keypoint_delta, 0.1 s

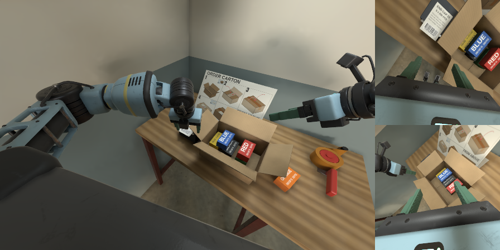R 276 243 298, -39 71 59, 89 13 43, 80. L 3 404 399, 9 96 28, 98 -3 -21, 75. Base. Camera 610, 0 69 72, 100 0 0

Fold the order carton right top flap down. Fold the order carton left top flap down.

R542537503508489511463489496 L506495514522493495515496527 B500500500
